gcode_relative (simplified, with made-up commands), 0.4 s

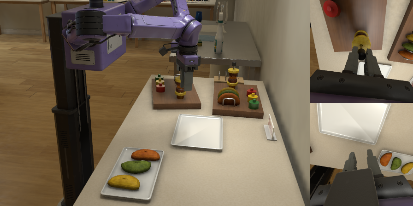R 503 -285 215, 0 0 -100, 46 -89 0, 28. L 430 50 181, 0 1 -100, 100 3 0, 19. Base. Camera 672 -1480 649, -21 90 -39, 97 23 1

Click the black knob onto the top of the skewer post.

T2 G91 G1 X0.3 Y0.0 Z-10.3 A0.0 B0.0 C0.0 S0.0
